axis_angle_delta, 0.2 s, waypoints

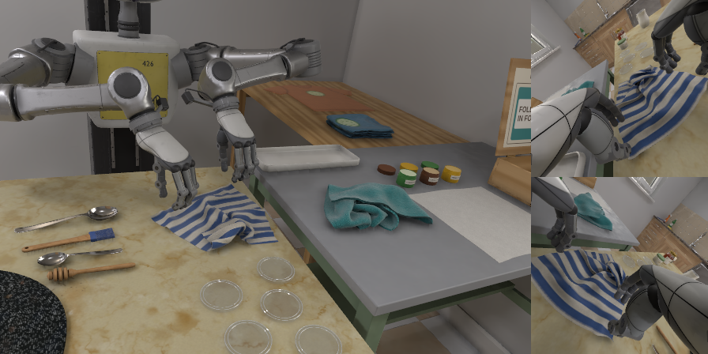R 704 -51 820, 0 0 -100, 87 49 0, 39, tips 14 23 134, 25 78 136, 6 79 135, -11 80 131. L 628 115 822, 0 0 -100, -98 -20 0, 40, tips 14 -23 134, 25 -79 136, 6 -79 135, -11 -79 132. Base. Camera 1417 -285 1245, -76 48 -44, 48 87 13

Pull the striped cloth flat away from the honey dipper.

right position: 0.0 0.0 0.0; gripper: 3.9; thumb: 0.0 -0.1 0.0; index: 0.0 0.0 0.0; middle: 0.0 0.0 0.0; ring: 0.0 0.0 0.0
left position: 0.0 0.0 0.0; thumb: 0.0 0.0 0.0; index: 0.0 0.0 0.0; middle: 0.0 0.0 0.1; ring: 0.0 0.0 0.0
base: 0.0 0.0 0.0
